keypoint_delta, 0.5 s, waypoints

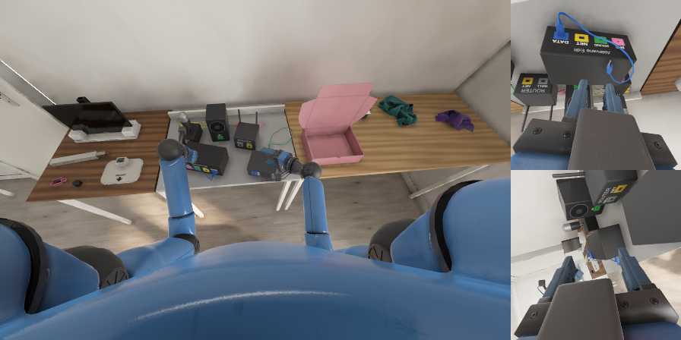R 50 647 438, -72 39 58, 34 92 -20, 70. L -293 646 435, -8 88 48, -97 -18 18, 28. Base. Camera 860, 0 87 49, 100 0 0

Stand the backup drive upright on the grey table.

R589632449513435513485467531 L484487515485497497483504496 B500500500
